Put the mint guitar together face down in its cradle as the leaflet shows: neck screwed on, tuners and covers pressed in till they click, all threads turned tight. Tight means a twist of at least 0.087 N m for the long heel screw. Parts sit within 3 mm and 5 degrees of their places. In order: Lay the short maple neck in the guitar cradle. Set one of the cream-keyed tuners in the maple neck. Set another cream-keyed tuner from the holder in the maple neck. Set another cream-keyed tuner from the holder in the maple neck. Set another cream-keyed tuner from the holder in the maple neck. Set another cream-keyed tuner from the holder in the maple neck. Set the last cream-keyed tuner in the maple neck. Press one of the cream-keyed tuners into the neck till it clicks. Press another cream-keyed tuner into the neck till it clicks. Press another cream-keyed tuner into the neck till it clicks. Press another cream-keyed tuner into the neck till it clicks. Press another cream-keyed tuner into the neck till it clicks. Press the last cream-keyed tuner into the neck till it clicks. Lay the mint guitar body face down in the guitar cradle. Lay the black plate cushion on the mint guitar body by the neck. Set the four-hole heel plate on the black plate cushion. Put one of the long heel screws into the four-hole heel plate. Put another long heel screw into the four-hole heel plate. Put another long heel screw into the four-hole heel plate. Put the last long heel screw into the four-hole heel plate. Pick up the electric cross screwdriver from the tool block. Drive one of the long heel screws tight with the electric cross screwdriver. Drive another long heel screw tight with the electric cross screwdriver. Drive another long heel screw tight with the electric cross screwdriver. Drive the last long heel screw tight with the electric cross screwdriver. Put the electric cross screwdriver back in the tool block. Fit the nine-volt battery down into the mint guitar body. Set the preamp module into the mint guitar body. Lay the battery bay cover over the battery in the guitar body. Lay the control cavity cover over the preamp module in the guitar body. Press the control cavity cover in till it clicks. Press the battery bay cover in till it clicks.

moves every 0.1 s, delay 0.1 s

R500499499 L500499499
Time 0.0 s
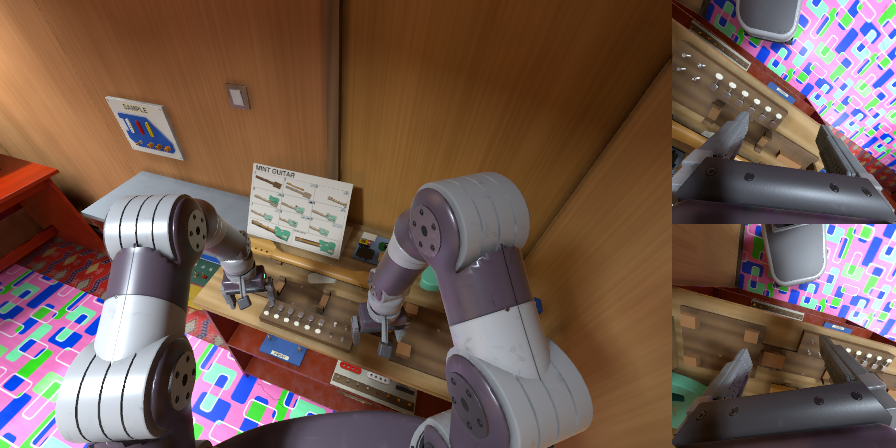C545 R526671325500600499400500490094e533549301 L445675353500600500400500492094e448562311

B501500496
B504500484
B508499468
B512499453
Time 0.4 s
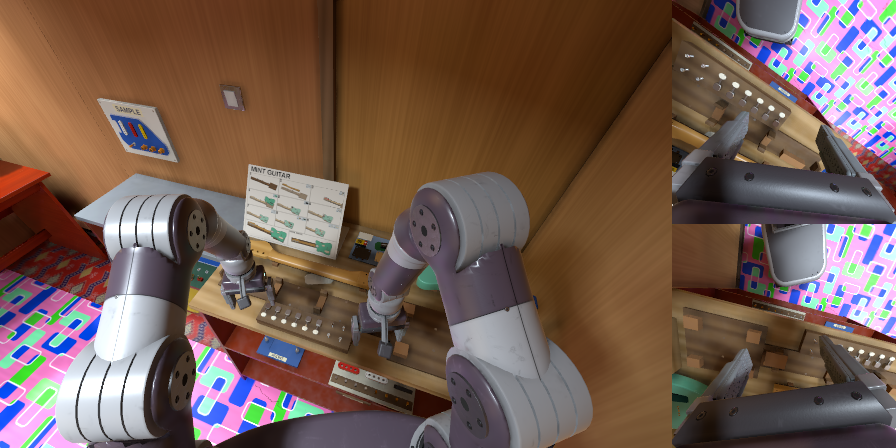C545 R526671326500600499400500490094e533549302 L445675354500600500400500492094e447562310

B515499442
B516499434
B517498430
B518498429
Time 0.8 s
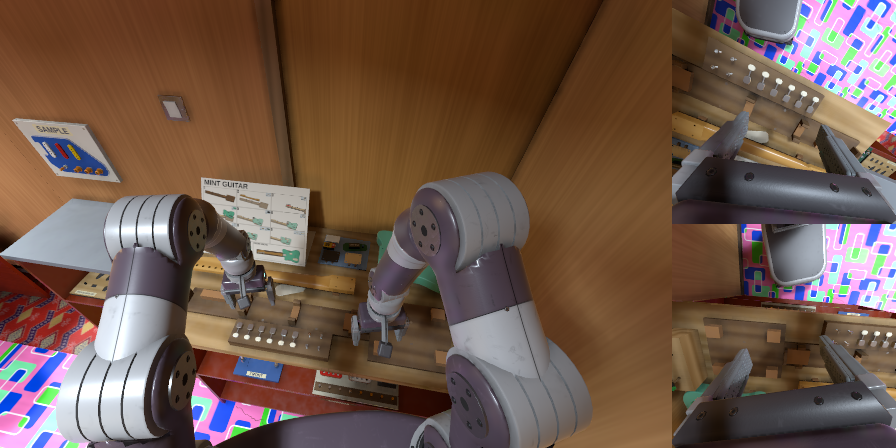C545 R526672325500600499400500490094e532549301 L445675353500600499400500492094e446562308

B517498433
B515499440
B512499451
B508499465
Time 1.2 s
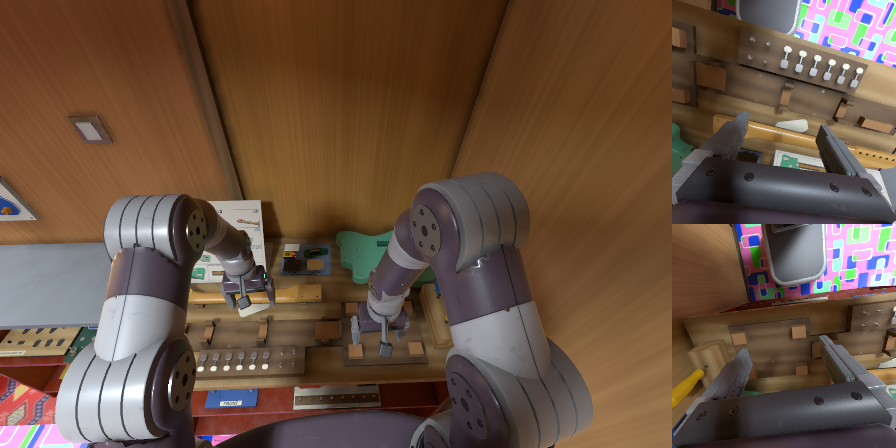C545 R525672325500600499400500490094e532549300 L444675353500600499400500492094e446562308

B504499481
hold
hold
hold
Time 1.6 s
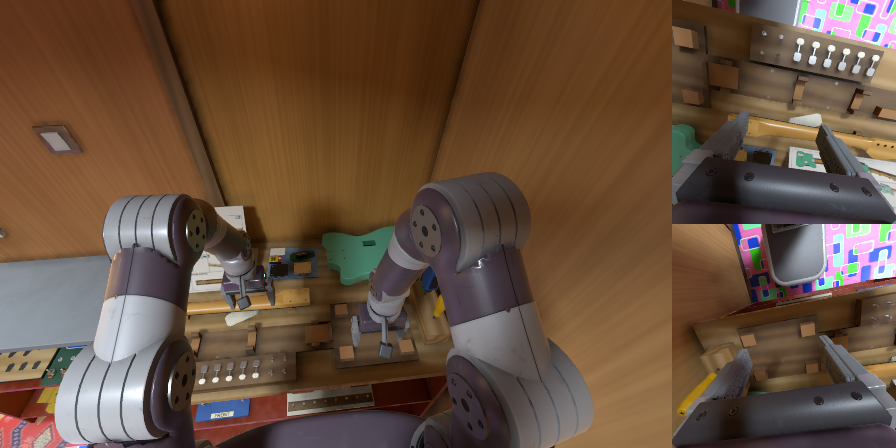C545 R525671325500600499400500490094e533549300 L445674353500600500400500492094e447562310

hold
hold
hold
hold
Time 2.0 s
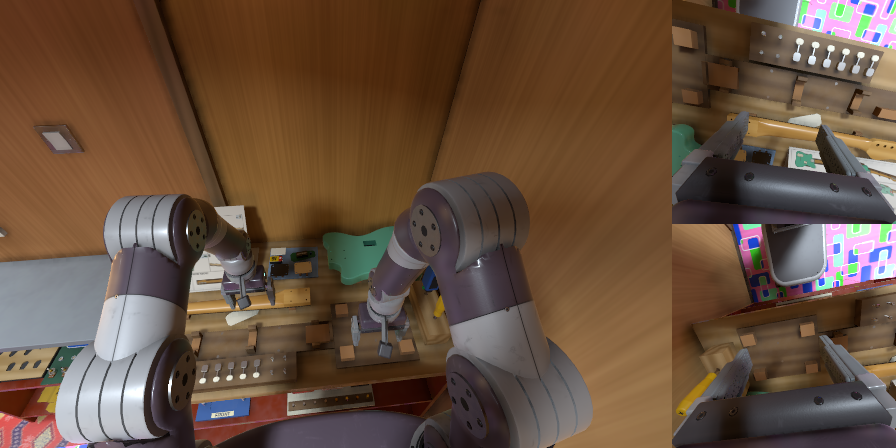C545 R526671325500600499400500490094e533549301 L445675353500600500400500492094e448562311

hold
R500502499 L500502499
R500508499e500509501 L500508499e500510501
R500516500e500517500 L500516499e500518500
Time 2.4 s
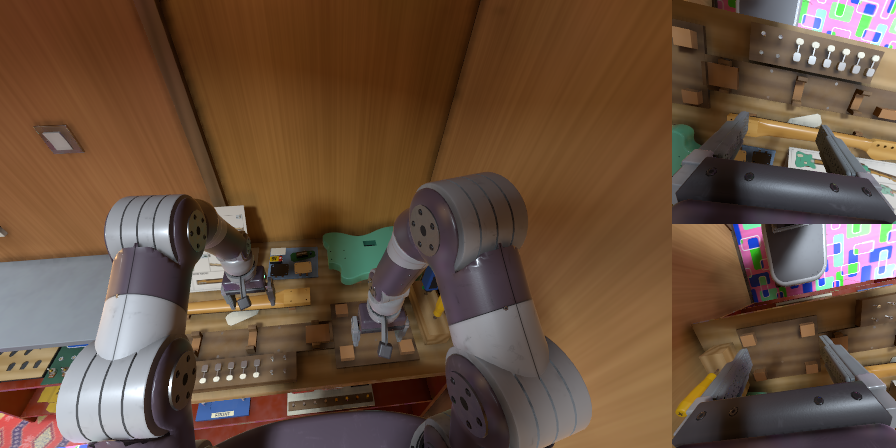C545 R526672325500600499400500490094e533549301 L445675354500600500400500492094e448562311

R500522499e500523501 L500522499e500523501
R500523499e499523502 L500523499e500523502
R500521499e500522501 L500521499e500521501
R500514499e501517496 L500514499e500517498
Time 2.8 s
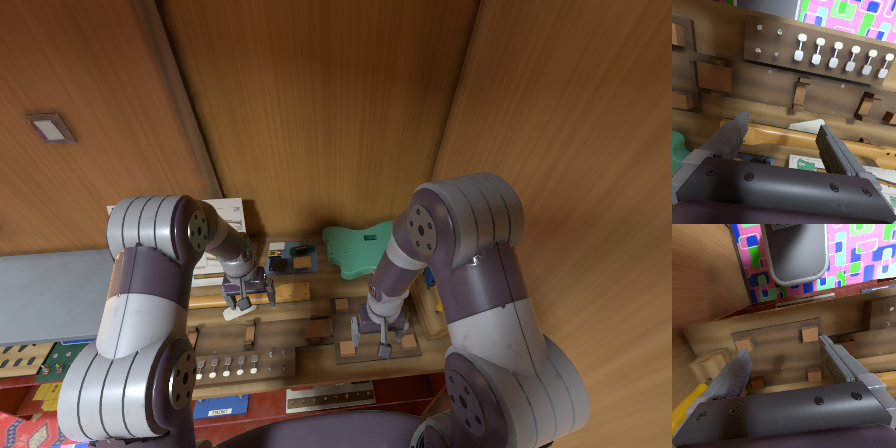C545 R526673325500600499400500490094e533549302 L445676353500600500400500492094e447562311

hold
hold
hold
R501501499
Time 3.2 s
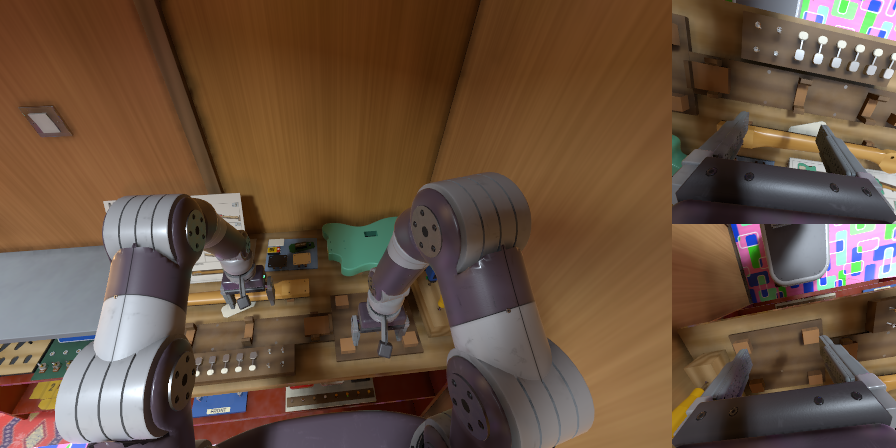C545 R525671325500600499400500490094e533549301 L444675353500600500400500492094e447562311

hold
R498499502500500500460 L499500500500498500474
R489495511500500500460 L493502504500491500500
R479491521500500500460 L486505508500482500500
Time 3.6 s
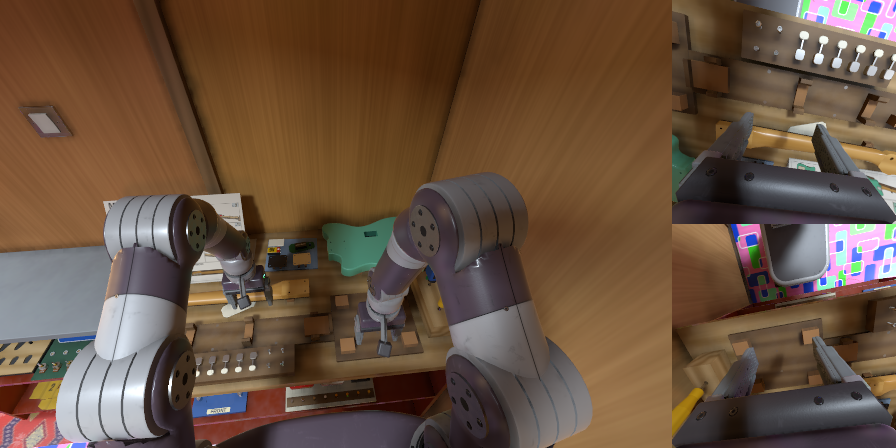C545 R525671326500600499400500490061e533549301 L444675354500600499401500489069e447562311

R471489530501500500476 L481508512500476500500
R466488535 L478509514500473500500
R465488536 L478509513500472500500
R468488533 L478508513501472500500
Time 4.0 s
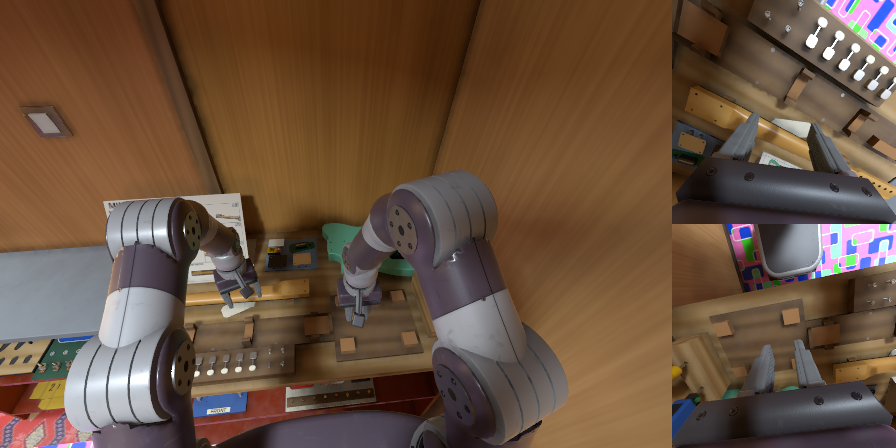C545 R514667338500600500400500490030e528551304 L437678359500600499409500459068e443567315

R474490527 L478507513501472501500
R481492520 L478508514501471501500
R490495510 L478509514500471500500
R497498503 L478508514500472500500
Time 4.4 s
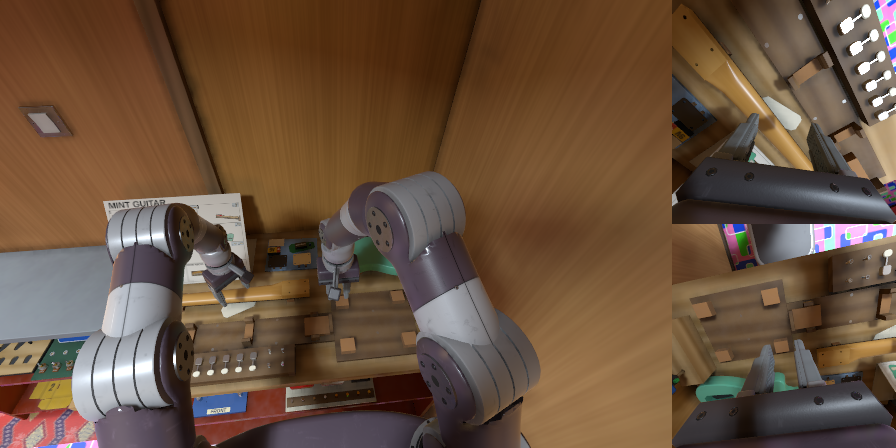C545 R502663351500600499400500490030e523555308 L426683366500600499439500421068e437573318

L478508513501472501500
L479508513501472501500
L479508514501472500500
L479508514501473500500
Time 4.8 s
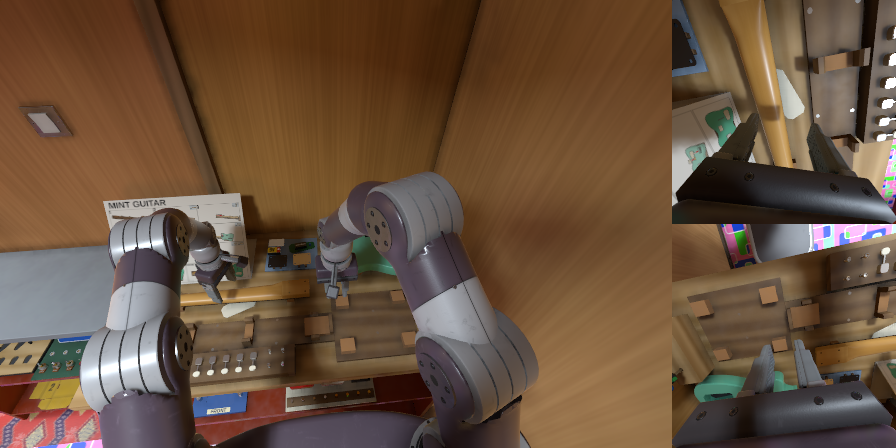C545 R501663351500600500400500490030e522555308 L417686371500600499472499404068e432581322

L482506511500478501500
L487504507500484501500
L494502504501491500500
L499500500501497500500
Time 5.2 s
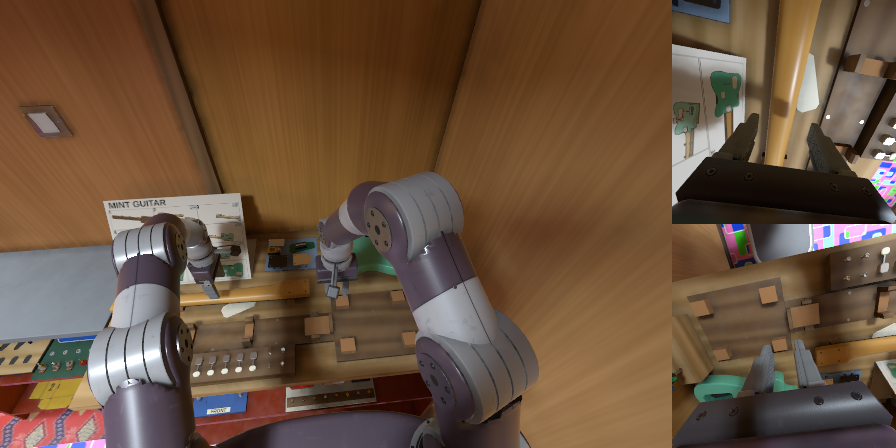C545 R502663351500600500400500490030e523555308 L409690376500600499507499400068e428588324

hold
hold
hold
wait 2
R501499498 L502498499
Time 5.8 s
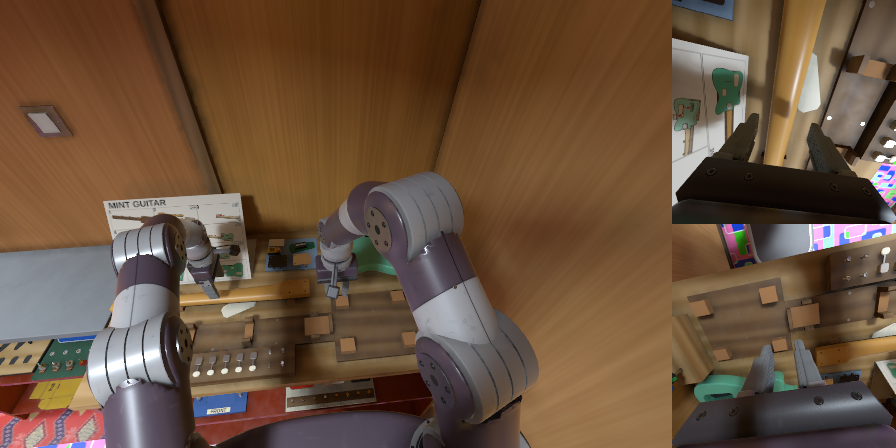C545 R501663351500600500400500490030e523555308 L409690376500600500508500400068e427589324

R502499498
L502498499
R501499499
hold
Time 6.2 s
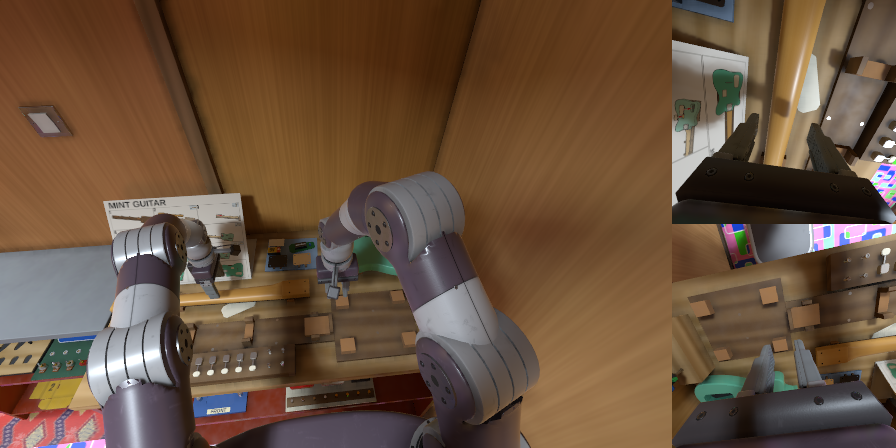C545 R502663351500600500400500490030e523555308 L409689376500600500508500400068e427588324

L501499499500500500496
L500506499
L500517499
L499525499
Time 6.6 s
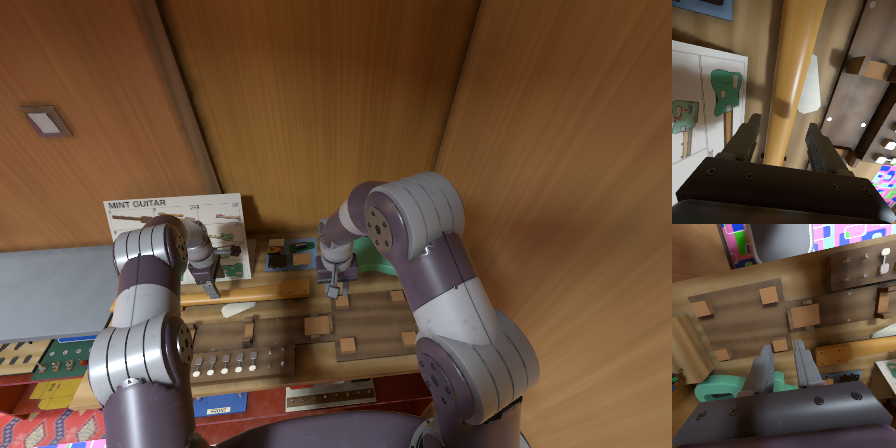C545 R502663351500600500400500490030e523555308 L409692377500600500508500400064e427589325

L499526500500500501500
L500522500
L501516500
L501512499
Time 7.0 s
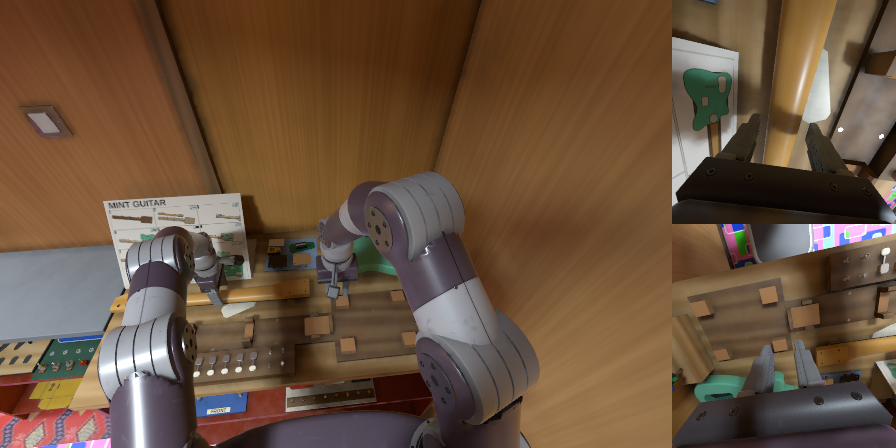C545 R502663351500600500400500490030e523555308 L409702376500600499508499400064e427598327

L500511499
L500508499
L501503499
L501500499
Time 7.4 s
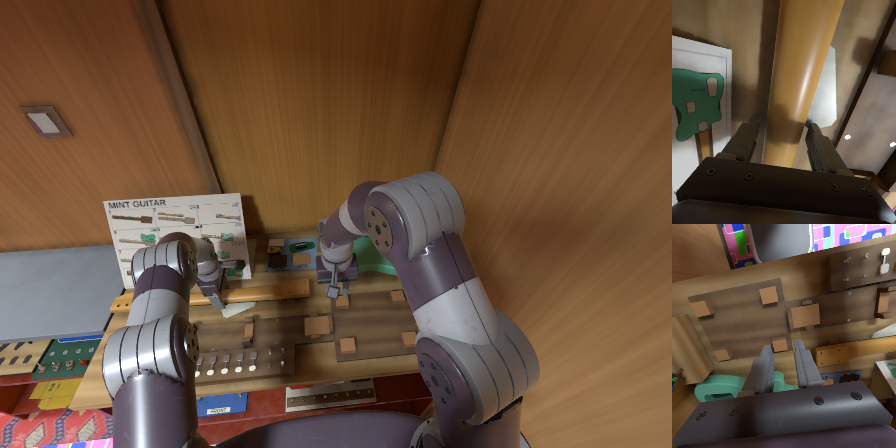C545 R502663351500600500400500490030e523555308 L409707377500600500508500400064e426602327

hold
L501498499500500500460
L501498499500500500460
L501499499500500500460
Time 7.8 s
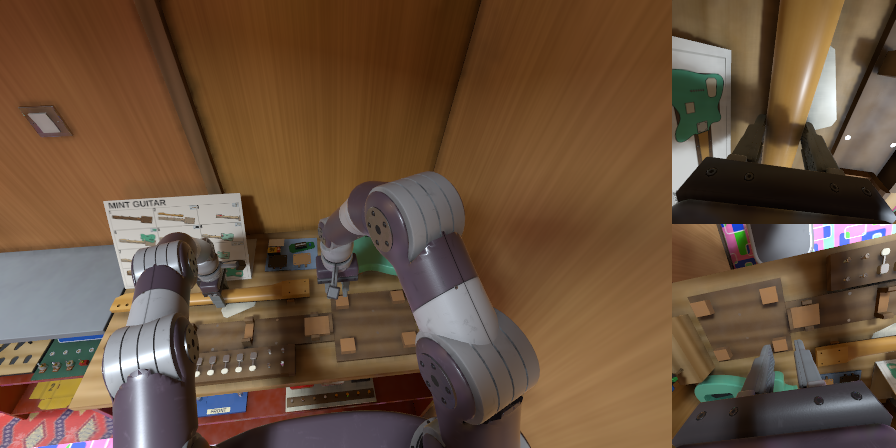C545 R502663351500600500400500490030e523555308 L409707377500600500508500400049e426602328

L501499499500500500490
L501499499500500500490
L501499499500500500490
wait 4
L501484499
L501470498
L504465493
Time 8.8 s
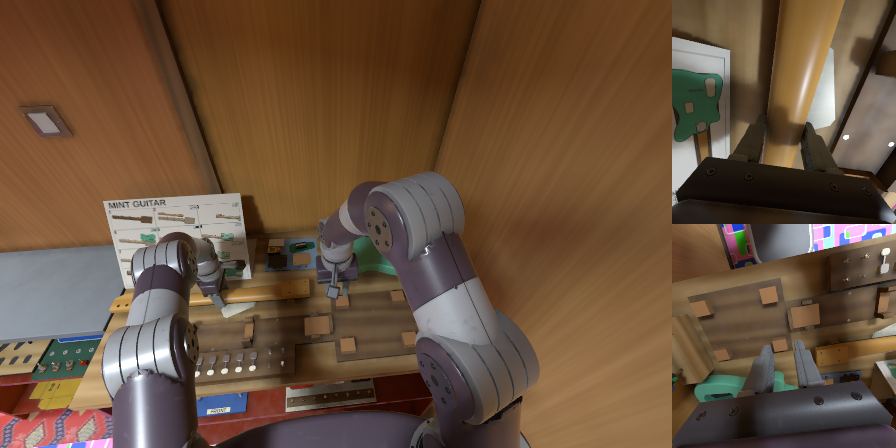C545 R502663351500600500400500490030e523555308 L409705376500600499508499400048e427601327

L509469484
L515480473
L520490464
L522496459
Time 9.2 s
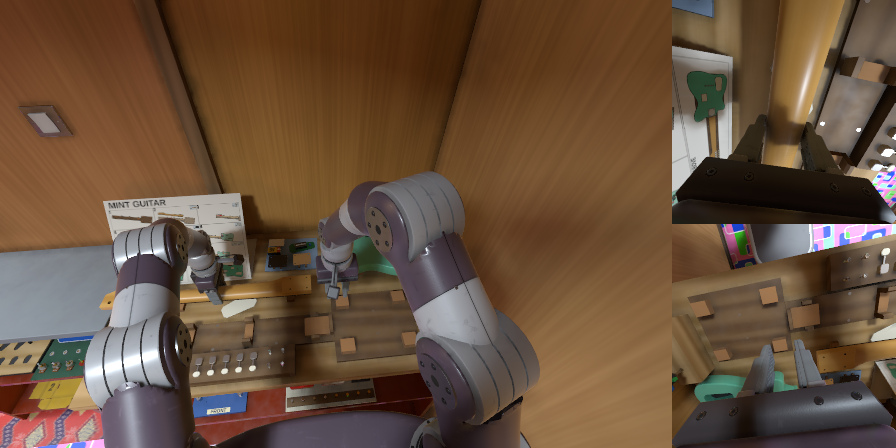C545 R502663351500600500400500490030e523555308 L411694372499600500508500400048e429586323

L522496458
L522497460
L520499463
L514504474
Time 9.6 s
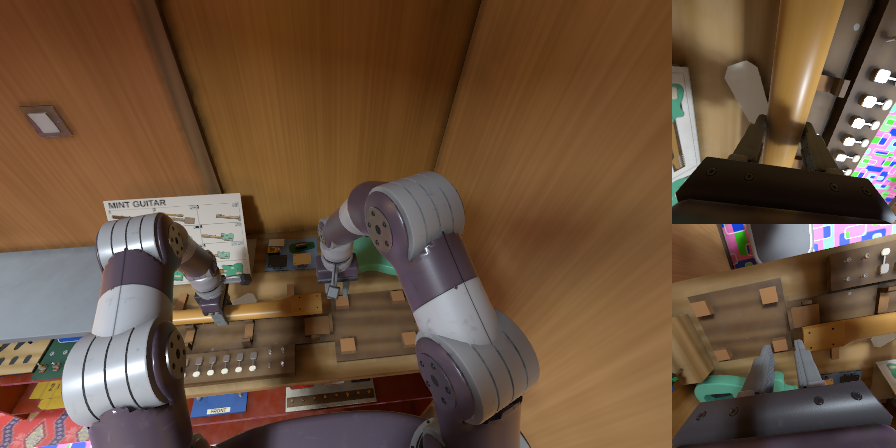C545 R502663351500600500400500490030e523555308 L421694353499600500508500400048e433576317

L508509486
L503506495
hold
L501497499
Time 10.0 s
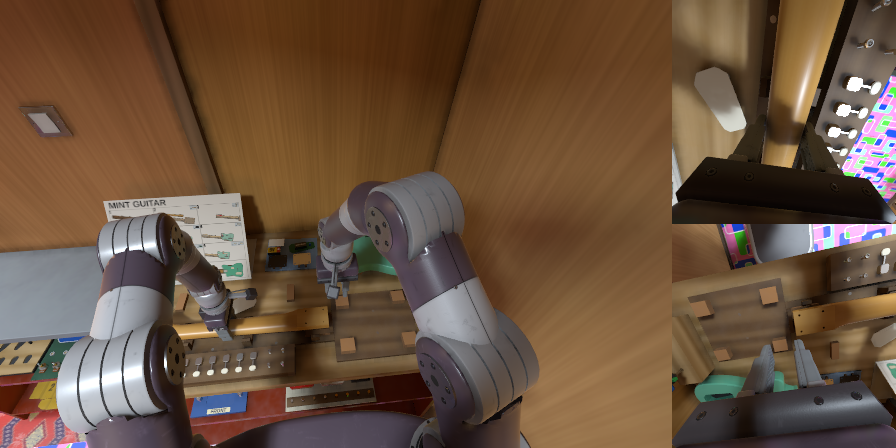C545 R502663351500600500400500490030e523555308 L425697346500600499508499400048e434576317

hold
hold
hold
hold
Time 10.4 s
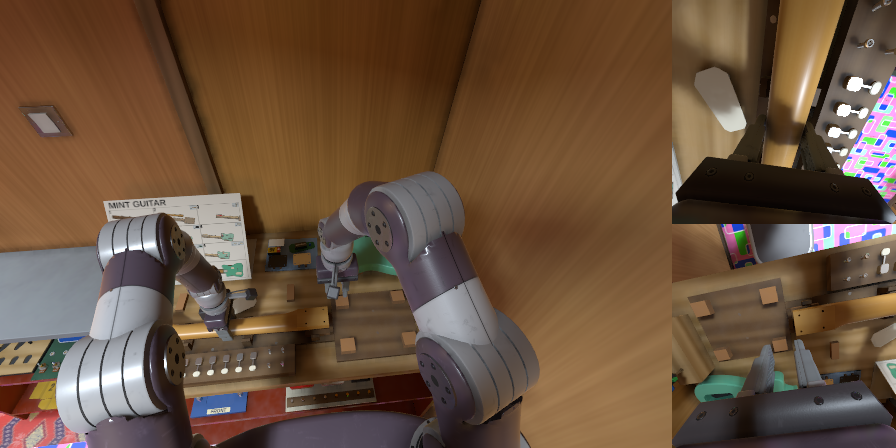C545 R502663351500600500400500490030e523555308 L425697346500600500508500400048e434576317

L501502500
L502507500
L502508500
L502508499
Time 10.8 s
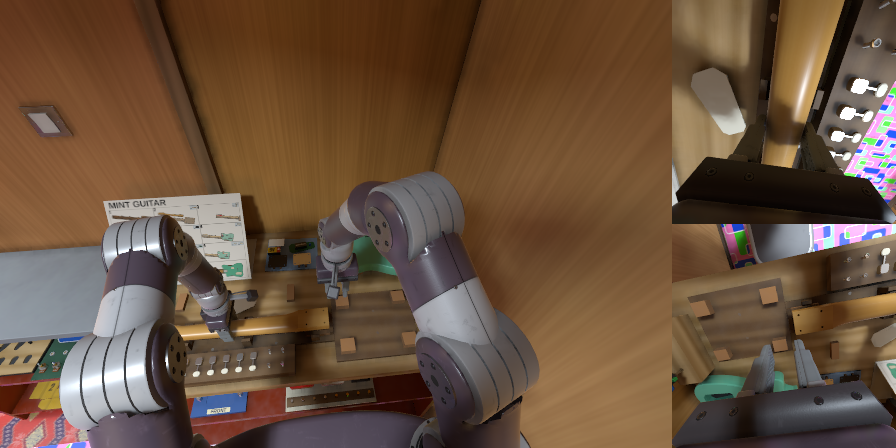C545 R502663351500600500400500490030e523555308 L425700346500600499508500400048e434578318

L501509499
L501509499
L501507499
L501504499
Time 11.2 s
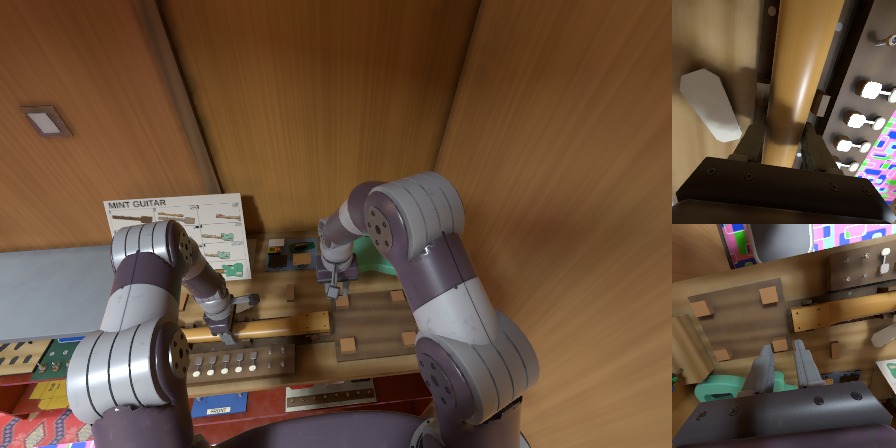C545 R502663351500600500400500490030e523555308 L425704346500600499508499400048e433582319

hold
hold
hold
L501501499500500500510
hold
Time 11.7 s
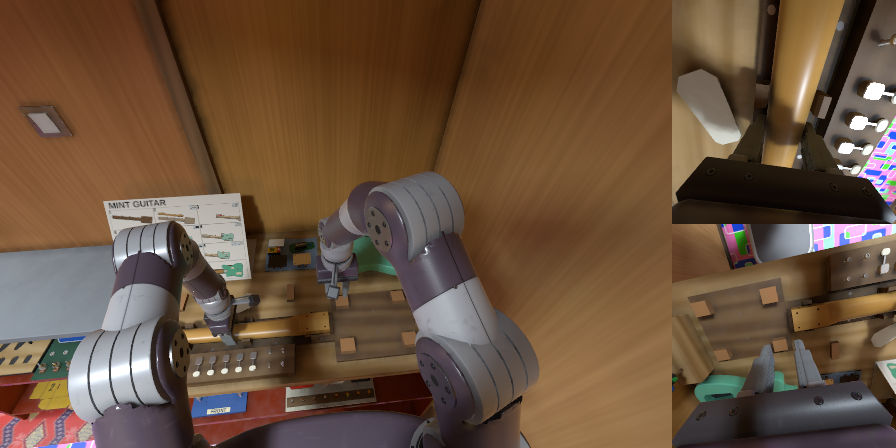C545 R502663351500600500400500490030e523555308 L425705346500600499508499400048e433583320

hold
hold
L500492499
L500478499
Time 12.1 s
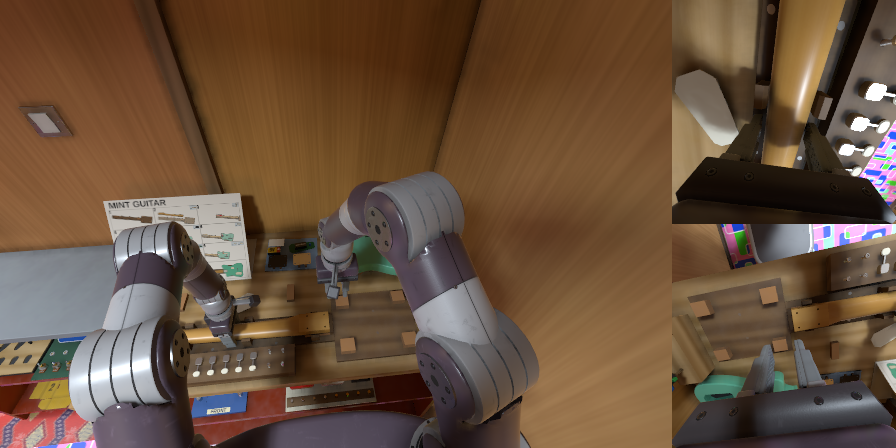C545 R502663351500600500400500490030e523555308 L426705346500600499508499400058e433583320

L500468498
L498466495
L491472489500500500500
L483483481
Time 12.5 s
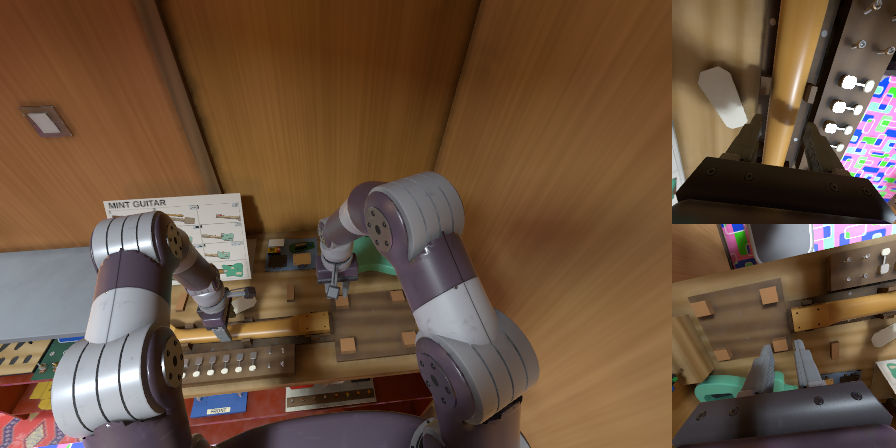C545 R502663351500600500400500490030e522555308 L424693345500600500508500400058e434574315

L475492474
L471496469
L469497467
L468498466
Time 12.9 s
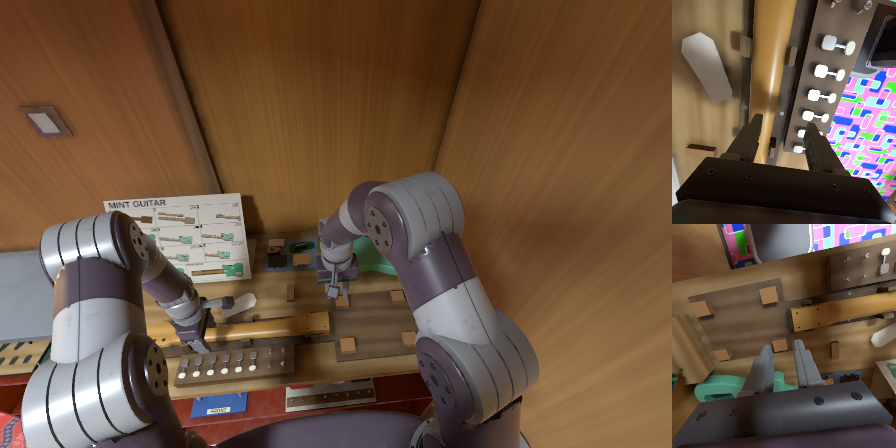C545 R502663351500600500400500490030e523555308 L413689334500600500508500400058e427568308

L471500469
L476503474
L483508482
L492515490
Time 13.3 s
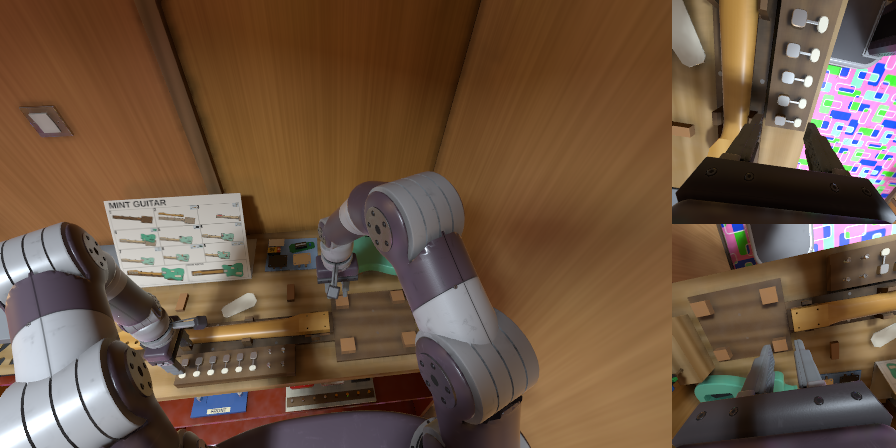C545 R502663351500600500400500490030e523555309 L402690322501600500508500400058e418567302

L498514496
hold
L501500499
hold
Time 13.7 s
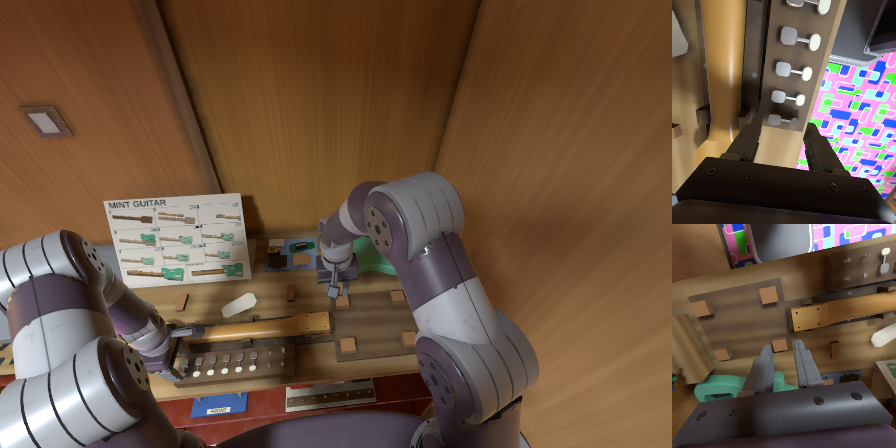C545 R502663351500600500400500490030e523555308 L400695320500600500508500400058e414571302

hold
hold
L500506500
L500512500
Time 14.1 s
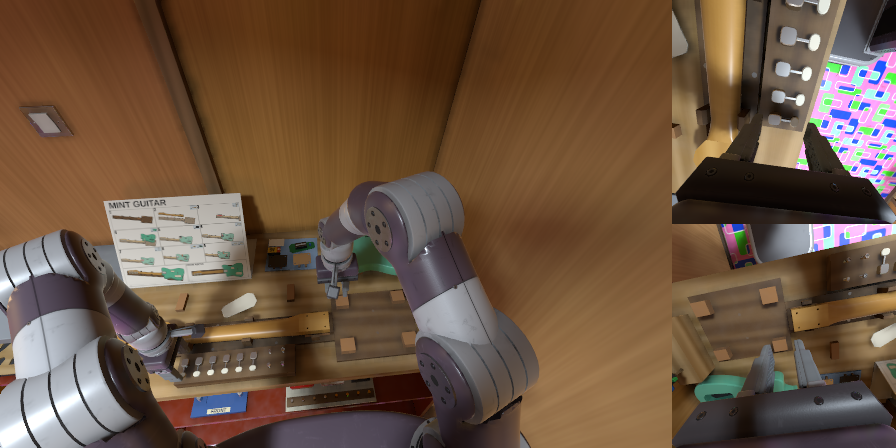C545 R502663351500600500400500490030e523555309 L400695321500600500508500400058e414571303

L501514499
L501513499
L501508499
hold
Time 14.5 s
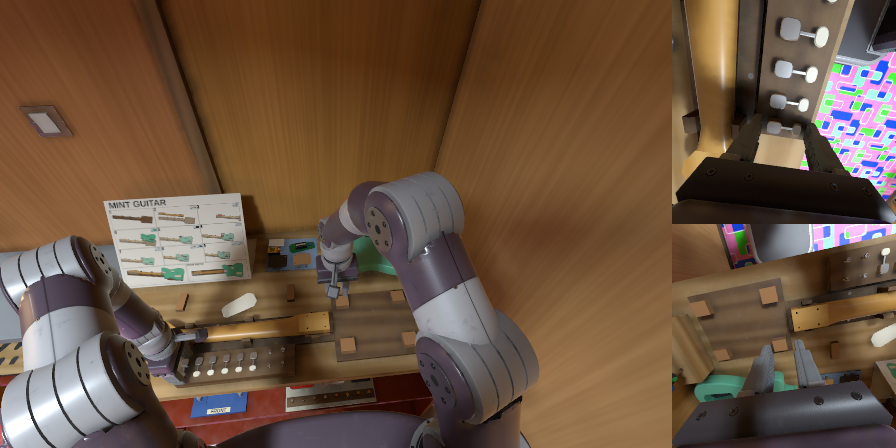C545 R502663351500600500400500490030e523555309 L400702321500600500508500400058e413576305

hold
hold
L501499500501500500478
hold
hold
